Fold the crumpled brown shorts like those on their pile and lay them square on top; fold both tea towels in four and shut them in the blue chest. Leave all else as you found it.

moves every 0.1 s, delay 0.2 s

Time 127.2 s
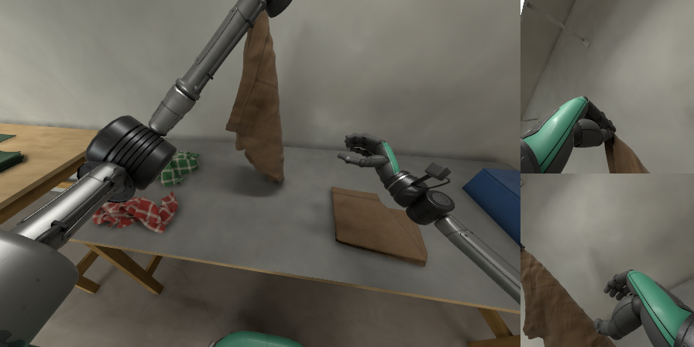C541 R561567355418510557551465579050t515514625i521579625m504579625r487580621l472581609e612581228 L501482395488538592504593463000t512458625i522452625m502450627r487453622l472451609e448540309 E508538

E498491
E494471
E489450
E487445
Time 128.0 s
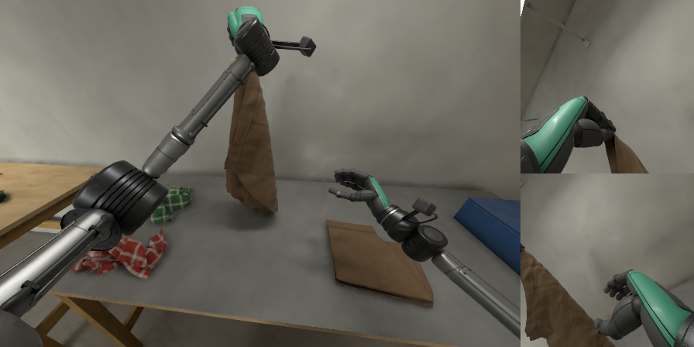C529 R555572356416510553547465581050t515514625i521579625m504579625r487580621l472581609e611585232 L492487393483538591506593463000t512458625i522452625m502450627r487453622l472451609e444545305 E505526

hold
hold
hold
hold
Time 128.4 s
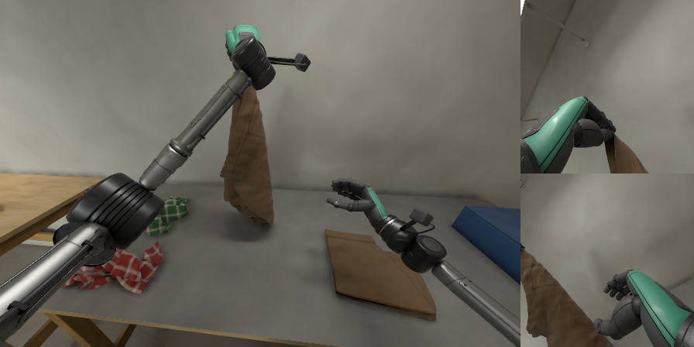C528 R554572356416510553547465581050t515514625i521579625m504579625r487580621l472581609e611586232 L492487393483538591506593463000t512458625i522452625m502450627r487453622l472451609e444546304 E505525

hold
hold
hold
hold
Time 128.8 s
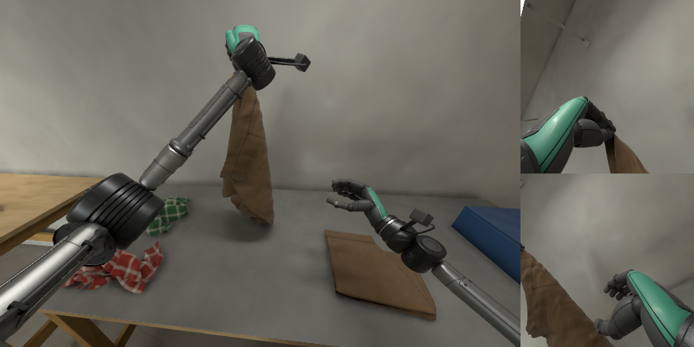C528 R554572356416510553547465581050t515514625i521579625m504579625r487580621l472581609e611586232 L492487393483538591506593463000t512458625i522452625m502450627r487453622l472451609e444546304 E505525

hold
hold
hold
hold
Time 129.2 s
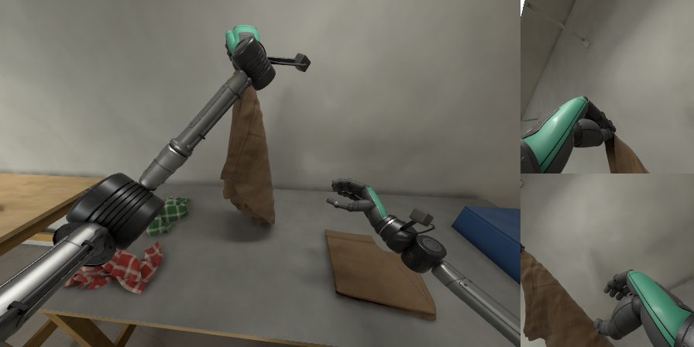C528 R554572356416510553547465581050t515514625i521579625m504579625r487580621l472581609e611586232 L492487393483538591506593463000t512458625i522452625m502450627r487453622l472451609e444546304 E505525

hold
hold
hold
hold
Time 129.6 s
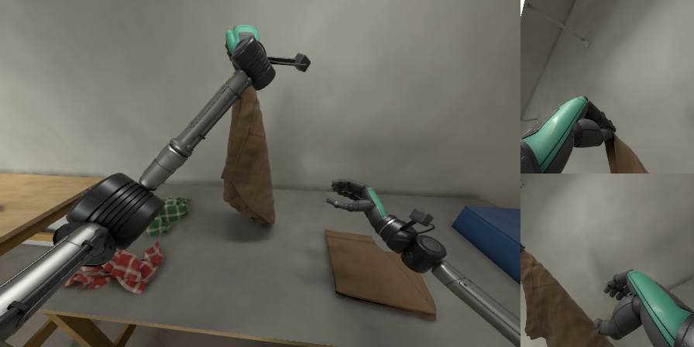C528 R554572356416510553547465581050t515514625i521579625m504579625r487580621l472581609e611586232 L492487393483538591506593463000t512458625i522452625m502450627r487453622l472451609e444546304 E505525

hold
hold
hold
hold
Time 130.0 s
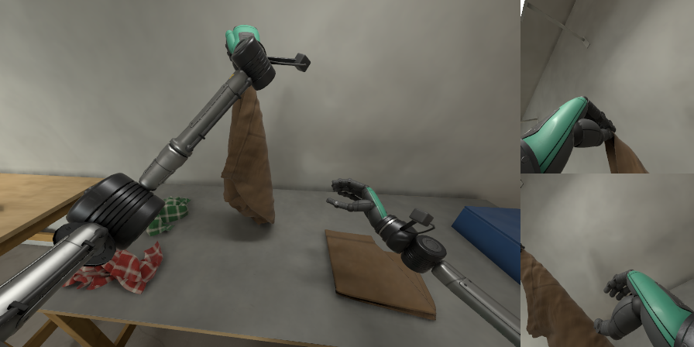C528 R554572356416510553547465581050t515514625i521579625m504579625r487580621l472581609e611586232 L492487393483538591506593463000t512458625i522452625m502450627r487453622l472451609e444546304 E505525

hold
hold
hold
hold
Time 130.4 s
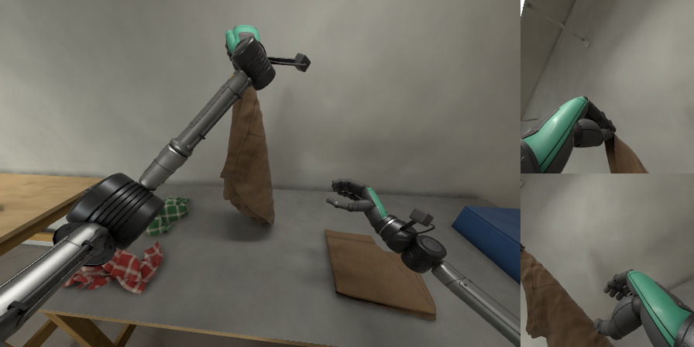C528 R554572356416510553547465581050t515514625i521579625m504579625r487580621l472581609e611586232 L492487393483538591506593463000t512458625i522452625m502450627r487453622l472451609e444546304 E505525

hold
hold
hold
hold
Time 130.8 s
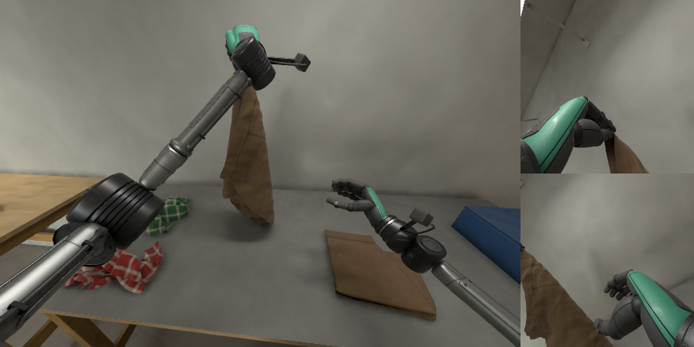C528 R554572356416510553547465581050t515514625i521579625m504579625r487580621l472581609e611586232 L492487393483538591506593463000t512458625i522452625m502450627r487453622l472451609e444546304 E505525

hold
hold
hold
hold
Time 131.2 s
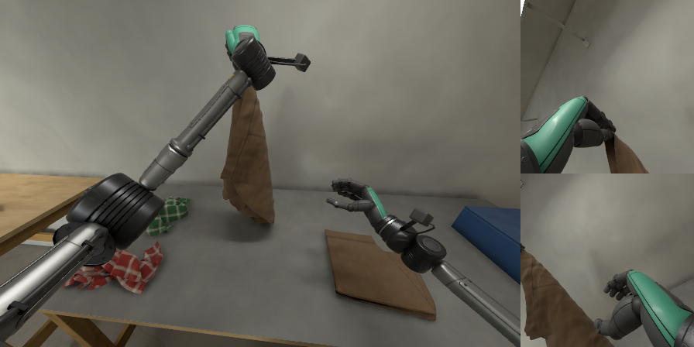C528 R554572356416510553547465581050t515514625i521579625m504579625r487580621l472581609e611586232 L492487393483538591506593463000t512458625i522452625m502450627r487453622l472451609e444546304 E505525

hold
hold
hold
hold
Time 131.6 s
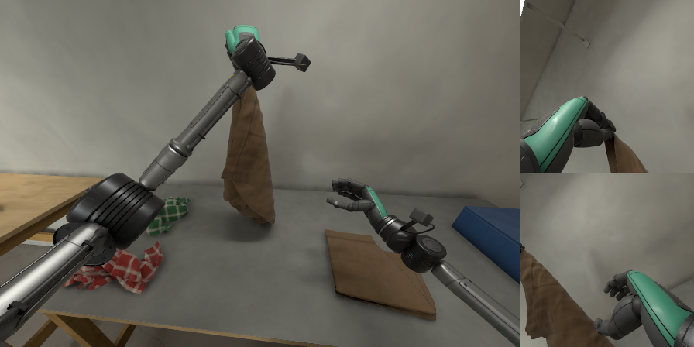C528 R554572356416510553547465581050t515514625i521579625m504579625r487580621l472581609e611586232 L492487393483538591506593463000t512458625i522452625m502450627r487453622l472451609e444546304 E505525

R502500498 L503500495
R504500496 L507502491500499500500
R507500493 L512504485500498500500
R509500491 L516505481500497500500
